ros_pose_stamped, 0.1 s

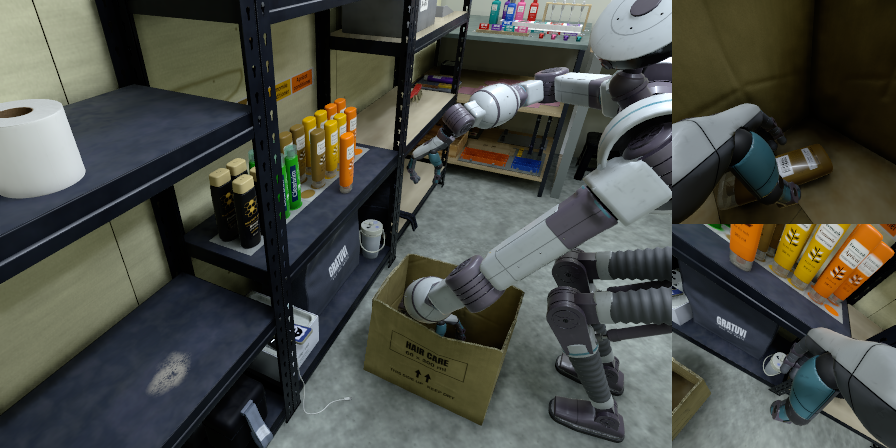R 716 -224 578, -15 0 -99, 99 -1 -15, 51, tips 21 23 153, 29 94 154, 6 94 154. L 474 46 66, -36 19 -91, 46 89 0, 73, tips 22 -12 153, 29 -105 155, 6 -105 155. Base. Camera 350 1212 1339, 38 -74 -55, -89 -46 0
right_pose: {position: {x: 0.7161, y: -0.2238, z: 0.5784}, orientation: {x: -0.710, y: -0.701, z: 0.051, w: 0.054}}
right_gripper: {position: 0.0506}
right_thumb: {thumb_x: 0.0208, thumb_y: 0.0226, thumb_z: 0.1534}
right_index: {index_x: 0.0295, index_y: 0.0936, index_z: 0.1542}
right_middle: {middle_x: 0.0062, middle_y: 0.0936, middle_z: 0.1542}
left_pose: {position: {x: 0.4744, y: 0.0457, z: 0.0660}, orientation: {x: -0.233, y: -0.950, z: -0.049, w: 0.204}}
left_gripper: {position: 0.0730}
left_thumb: {thumb_x: 0.0216, thumb_y: -0.0115, thumb_z: 0.1535}
left_index: {index_x: 0.0294, index_y: -0.1049, index_z: 0.1549}
left_middle: {middle_x: 0.0058, middle_y: -0.1050, middle_z: 0.1547}
base: {forward: 0.0000, left: 0.0000, turn_left: 0.000}

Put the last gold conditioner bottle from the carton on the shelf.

right_pose: {position: {x: 0.7163, y: -0.2238, z: 0.5784}, orientation: {x: -0.710, y: -0.701, z: 0.051, w: 0.054}}
right_gripper: {position: 0.0511}
left_pose: {position: {x: 0.4745, y: 0.0457, z: 0.0440}, orientation: {x: -0.233, y: -0.950, z: -0.050, w: 0.203}}
left_gripper: {position: 0.0714}
left_thumb: {thumb_x: 0.0216, thumb_y: -0.0125, thumb_z: 0.1535}
left_index: {index_x: 0.0295, index_y: -0.1047, index_z: 0.1549}
left_middle: {middle_x: 0.0058, middle_y: -0.1030, middle_z: 0.1547}
